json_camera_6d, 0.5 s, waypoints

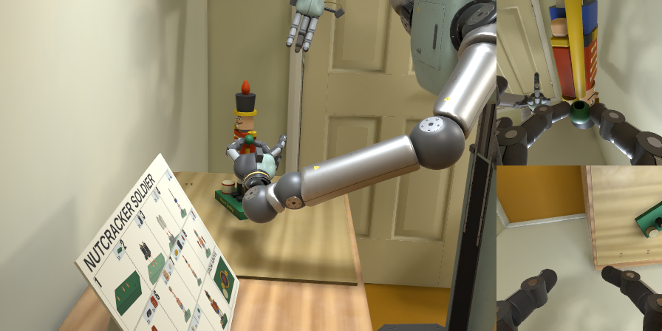R 144 -341 1644, -25 90 35, -15 32 -94, 44, tips 0 -32 145, 23 103 129, 0 30 146, -23 102 130. L 3 -51 1367, -10 -56 82, -98 -11 -19, 17, tips 0 19 145, 23 -77 145, 0 -16 146, -23 -77 145. Base. Camera 590, 2 -95 -32
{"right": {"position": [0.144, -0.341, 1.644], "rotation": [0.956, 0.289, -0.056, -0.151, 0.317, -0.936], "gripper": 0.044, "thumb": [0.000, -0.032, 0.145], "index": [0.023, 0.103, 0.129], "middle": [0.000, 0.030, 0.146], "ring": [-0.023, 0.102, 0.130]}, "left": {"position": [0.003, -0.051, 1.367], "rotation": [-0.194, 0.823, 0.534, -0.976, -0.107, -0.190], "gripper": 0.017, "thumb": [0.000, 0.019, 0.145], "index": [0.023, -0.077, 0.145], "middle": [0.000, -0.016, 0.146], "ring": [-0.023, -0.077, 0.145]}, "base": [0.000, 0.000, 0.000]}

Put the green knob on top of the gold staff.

{"right": {"position": [0.144, -0.341, 1.644], "rotation": [0.956, 0.289, -0.056, -0.151, 0.317, -0.936], "gripper": 0.044, "thumb": [0.000, -0.031, 0.145], "index": [0.023, 0.103, 0.129], "middle": [0.000, 0.030, 0.146], "ring": [-0.023, 0.103, 0.129]}, "left": {"position": [0.001, -0.047, 1.369], "rotation": [-0.195, 0.823, 0.533, -0.976, -0.107, -0.191], "gripper": 0.002, "thumb": [0.000, 0.013, 0.143], "index": [0.023, -0.077, 0.145], "middle": [0.000, -0.006, 0.143], "ring": [-0.023, -0.078, 0.144]}, "base": [0.000, 0.000, -0.001]}
